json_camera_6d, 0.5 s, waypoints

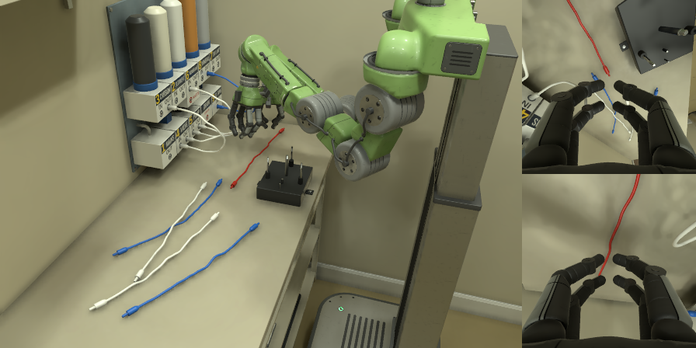R 32 -188 1751, -1 78 63, -100 -5 6, 11, tips 18 -13 147, 18 13 146, -18 14 146, -18 -13 146. L -56 -129 1493, -14 92 36, 68 35 -64, 12, tips 18 14 146, 18 -14 146, -18 -14 146, -18 14 146. Base. Camera 1691, 1 -84 -54
{"right": {"position": [0.032, -0.188, 1.751], "rotation": [-0.080, 0.626, -0.776, -0.997, -0.055, 0.059], "gripper": 0.011, "thumb": [0.018, -0.013, 0.147], "index": [0.018, 0.013, 0.146], "middle": [-0.018, 0.014, 0.146], "ring": [-0.018, -0.013, 0.146]}, "left": {"position": [-0.056, -0.129, 1.493], "rotation": [0.718, -0.156, 0.678, 0.682, 0.350, -0.642], "gripper": 0.012, "thumb": [0.018, 0.014, 0.146], "index": [0.018, -0.014, 0.146], "middle": [-0.018, -0.014, 0.146], "ring": [-0.018, 0.014, 0.146]}, "base": [0.000, 0.000, 0.000]}

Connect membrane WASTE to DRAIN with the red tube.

{"right": {"position": [0.057, -0.179, 1.822], "rotation": [-0.463, 0.472, -0.750, -0.886, -0.252, 0.389], "gripper": 0.011, "thumb": [0.018, -0.014, 0.146], "index": [0.018, 0.014, 0.146], "middle": [-0.018, 0.014, 0.146], "ring": [-0.018, -0.013, 0.147]}, "left": {"position": [-0.059, -0.038, 1.566], "rotation": [0.402, -0.458, 0.793, 0.916, 0.211, -0.342], "gripper": 0.012, "thumb": [0.018, 0.014, 0.146], "index": [0.018, -0.014, 0.146], "middle": [-0.018, -0.014, 0.146], "ring": [-0.018, 0.014, 0.146]}, "base": [0.000, 0.000, 0.000]}
